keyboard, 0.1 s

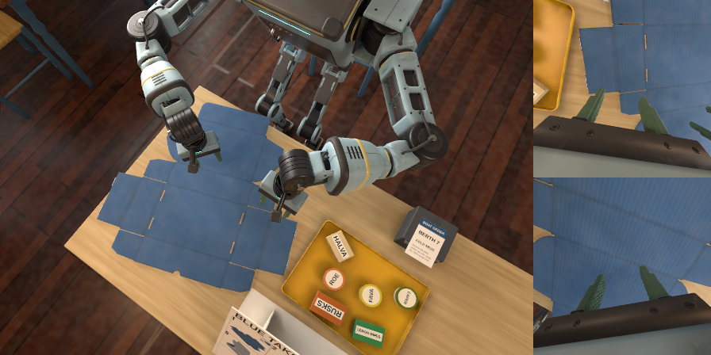R -204 900 370, 8 100 -5, -96 7 -27, 60. L 0 832 200, -23 96 -18, -82 -10 56, 60. Base. Camera 946, -2 94 33, 100 2 0

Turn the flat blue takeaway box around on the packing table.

R> a2 r1 w11 e7 l1 L> a18 f10 s3
